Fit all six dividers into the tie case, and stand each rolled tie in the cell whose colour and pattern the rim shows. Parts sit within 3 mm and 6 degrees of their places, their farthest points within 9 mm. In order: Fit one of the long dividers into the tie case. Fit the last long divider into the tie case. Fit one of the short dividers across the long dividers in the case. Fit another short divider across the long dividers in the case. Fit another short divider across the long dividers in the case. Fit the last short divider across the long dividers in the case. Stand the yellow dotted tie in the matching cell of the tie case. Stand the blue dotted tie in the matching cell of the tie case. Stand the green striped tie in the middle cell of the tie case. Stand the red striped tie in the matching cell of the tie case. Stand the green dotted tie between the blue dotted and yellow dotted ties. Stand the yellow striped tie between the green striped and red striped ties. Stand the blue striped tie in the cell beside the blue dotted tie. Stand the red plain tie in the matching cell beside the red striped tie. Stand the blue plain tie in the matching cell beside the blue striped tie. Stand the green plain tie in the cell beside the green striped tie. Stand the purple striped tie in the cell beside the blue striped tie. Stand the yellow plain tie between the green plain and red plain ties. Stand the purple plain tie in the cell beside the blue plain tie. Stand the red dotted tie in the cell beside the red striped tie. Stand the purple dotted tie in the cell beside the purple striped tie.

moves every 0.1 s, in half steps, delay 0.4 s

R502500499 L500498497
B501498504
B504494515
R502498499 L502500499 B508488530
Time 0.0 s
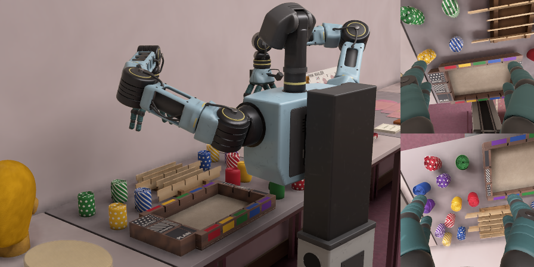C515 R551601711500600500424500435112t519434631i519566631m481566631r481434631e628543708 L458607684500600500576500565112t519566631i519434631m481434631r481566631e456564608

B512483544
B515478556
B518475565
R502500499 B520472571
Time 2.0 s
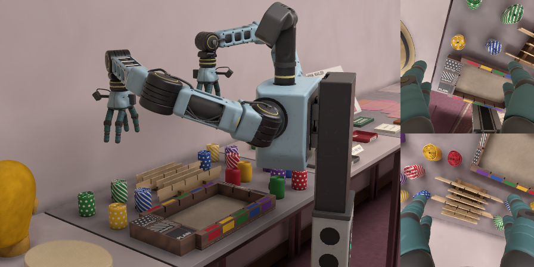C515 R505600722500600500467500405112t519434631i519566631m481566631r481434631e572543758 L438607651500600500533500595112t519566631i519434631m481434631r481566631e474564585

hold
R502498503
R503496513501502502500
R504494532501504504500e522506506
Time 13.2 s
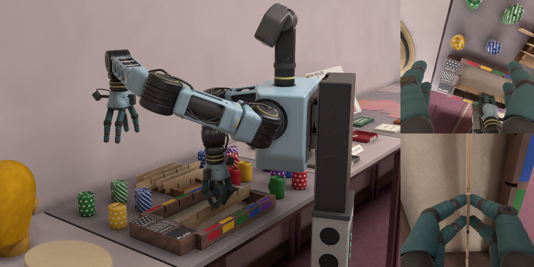C515 R511666653505600501578496437000t519494630i519509631m481508631r481493630e512600728 L438607652500600500533500595112t519566631i519434631m481434631r481566631e475565585

hold
hold
Rt500513494i500477487
hold
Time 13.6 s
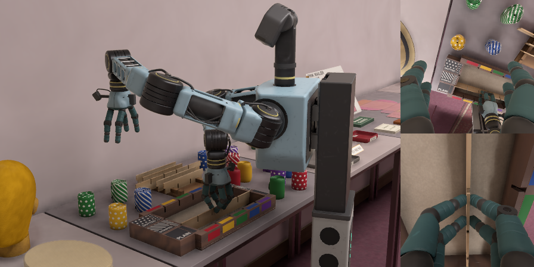C515 R511670653502600498578497437000t519494631i519509631m481508631r481493630e512602729 L438607652500600500533500595112t519566631i519434631m481434631r481566631e475565585

hold
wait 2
R504508502t500511495i500481490m500482490r500517491
R504506502t500505498i500492496m500492496r500507496
Rt500499500i500501500m500501500r500499500
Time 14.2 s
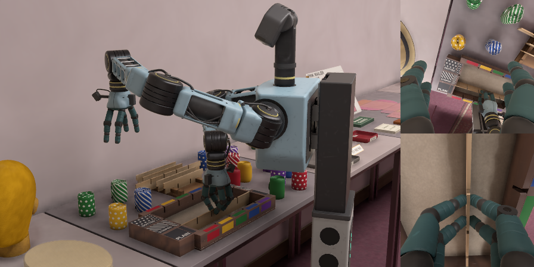C515 R511670653502600497578496437000t519494630i519508631m481508631r481493630e512602729 L438607651500600500533500595112t519566631i519434631m481434631r481566631e475565585

R503502500t500497500i500503500m500503500r500497500
R503482500t500495500i500504500m500505500r500495500
R500456507t500486500i500513500m500513500r500487500
R487440543t500487500i500511500m500511500
R472442585501500502500t500491500i500508500m500508500
R455458625i500502500m500503500
R445474648501502502500
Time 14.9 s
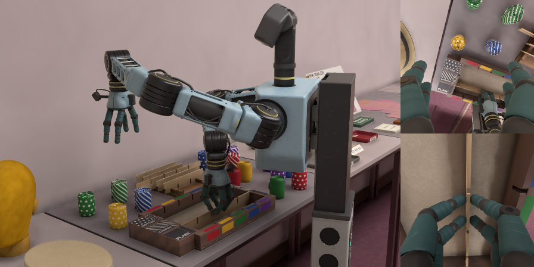C515 R511669653503600497578496437006t519490631i519512631m481512631r481490630e512602729 L438607651500600500533500595112t519566631i519434631m481434631r481566631e475565585

R442486661
R440492665503502500500
R441494666e590476595
R440494665504502502500
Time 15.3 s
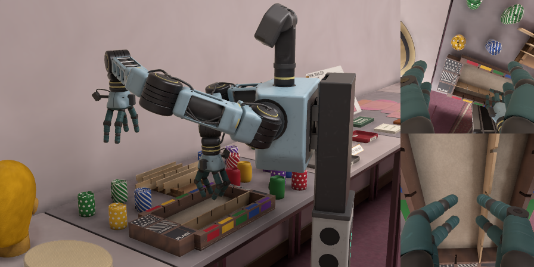C515 R506661666502600497578497437026t519479631i519521631m481521631r481479631e516597740 L438607651500600500533500595112t519566631i519434631m481434631r481566631e475565585

R440494665
R440494665
R440496668
R441494666504502502500
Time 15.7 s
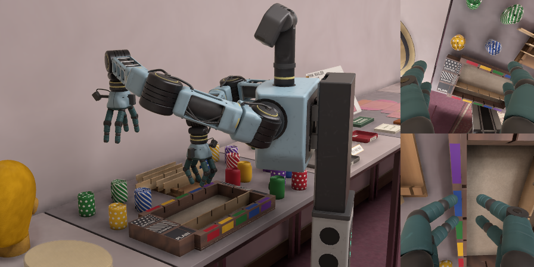C515 R496660692502600497577497437026t519479631i519521631m481521631r481479631e530594758 L438607651500600500533500595112t519566631i519434631m481434631r481566631e475565585

R444496657
R448494646
R455496625
R464496601
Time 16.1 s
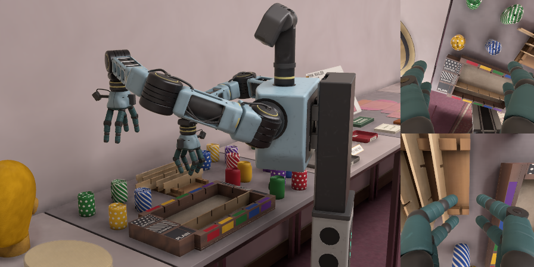C515 R486659719501600498577498436026t519479631i519521631m481521631r481479631e543592767 L438607651500600500533500595112t519566631i519434631m481434631r481566631e475565585

R477498565
R488498534
Re496492498
hold
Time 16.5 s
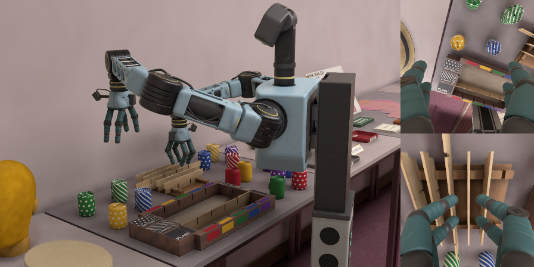C515 R478658742501600499576498436026t519479631i519521631m481521631r481479631e548591770 L438607652500600500533500595112t519566631i519434631m481434631r481566631e475565585

hold
R502500499501500502500
hold
hold
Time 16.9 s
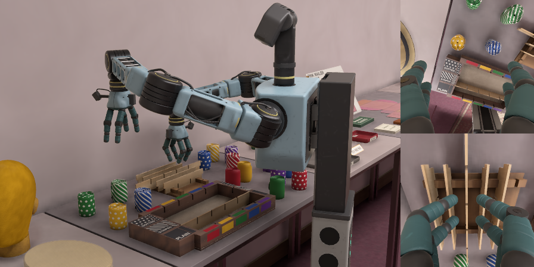C515 R475658748501600499576499436026t519479631i519521631m481521631r481479631e548591770 L438607652500600500533500595112t519566631i519434631m481434631r481566631e475565585

R482520473t500504500i500495500m500495500r500504500
R463540452501502502500
R457560444t500504500i500495500
R463566452t500504500i500495500m500495500r500504500
R480552470t500504500i500495500m500495500
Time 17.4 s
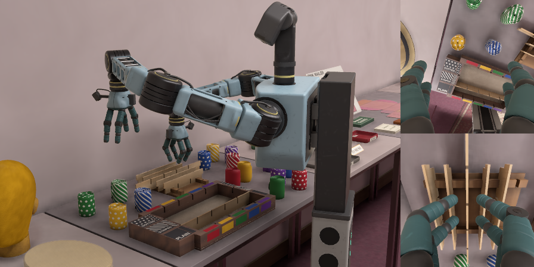C515 R475658748500600500576500436026t519479631i519521631m481521631r481479631e548590770 L438607652500600500533500595112t519566631i519434631m481434631r481566631e475564585

R491532485t500504500i500495500r500504500
Rt500504500i500495500m500495500
Rt500504500i500495500m500495500r500504500
R502500499t500504500i500495500
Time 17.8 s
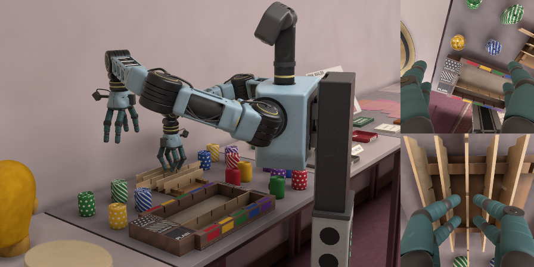C515 R469666741500600500576500435016t519484631i519516631m481516631r481483630e540594766 L438607651500600500533500595112t519566631i519434631m481434631r481566631e475564585

Rt500504500i500495500m500495500r500504500
Rt500504500i500495500m500495500
R502494499t500499500i500500499m500498500r500504501
R502472499m500501500
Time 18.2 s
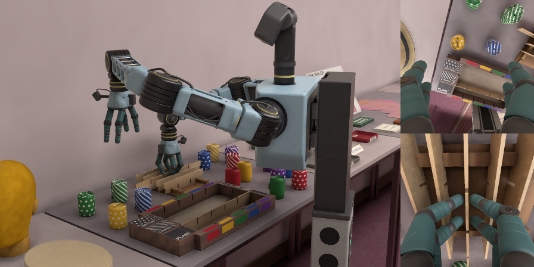C515 R468670739500600500576500435005t519489631i519510631m481511631r481486630e538596764 L438607652500600500533500595112t519566631i519434631m481434631r481566631e475564585

R503444498t500504499i500494498m500495498r500503499
R508412484t500510496i500485494m500486493r500511494
R518394464502500499500t500515493i500478489m500478488r500518489
R531404426t500516492i500476487m500477487r500521488
